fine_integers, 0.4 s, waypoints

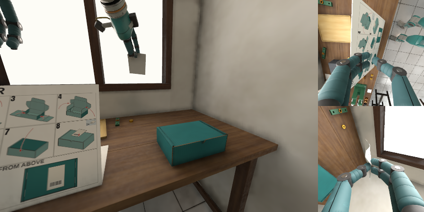R 671 58 385, 84 -16 -52, 53 6 85, 0, tips 0 -8 145, 12 7 146, -12 6 146. L 462 298 362, 3 1 -100, -92 -39 -4, 4, tips 0 11 146, 12 -10 147, -12 -10 146. Base. Head -4 14. Camera 200 -7 281, 97 -7 -24, -7 -100 0
67127,5832,38504,15809,15270,7118,0,0,-752,14518,1152,709,14628,-1151,571,14630,46153,29831,36161,-25963,17155,-303,383,0,1088,14554,1151,-1042,14702,-1152,-968,14650,0,0,0,-685,2452

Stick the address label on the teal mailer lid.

67181,5883,38460,15811,15275,7105,0,0,-516,14415,1151,488,14528,-1151,355,14529,46236,29892,36101,-25970,17159,-303,384,0,1159,14555,1152,-1031,14706,-1152,-956,14653,510,-6323,-387,-682,2452
